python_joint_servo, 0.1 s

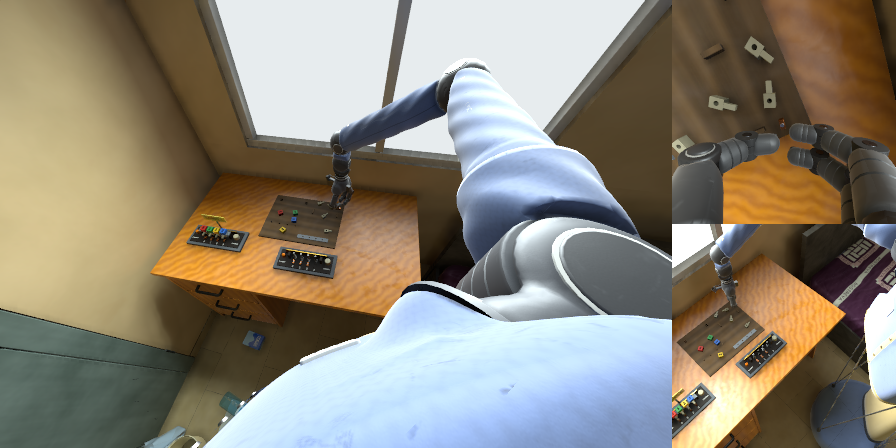R joints 88 45 -127 83 -52 3 -162, 781 -449 807, -1 0 -100, 37 -93 0, 9, tips 0 -17 159, 15 15 160, -15 15 160. Torso joints 860. Base. Head -30 53. Camera 123 -45 1667, 52 -30 -80, -50 -87 0
arm.servo_j([1.541, 0.793, -2.215, 1.455, -0.912, 0.046, -2.830])
arm.gripper.move(0.009)
arm.move_thumb(0.000, -0.017, 0.159)
arm.move_index(0.015, 0.015, 0.160)
arm.move_middle(-0.015, 0.015, 0.160)
torso.move(0.860)
base.move(0.000, 0.000, 0.000)
head.move(-0.520, 0.920)

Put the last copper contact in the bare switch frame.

arm.servo_j([1.532, 0.787, -2.217, 1.446, -0.904, 0.048, -2.844])
arm.gripper.move(0.010)
arm.move_thumb(0.000, -0.016, 0.159)
arm.move_index(0.015, 0.016, 0.160)
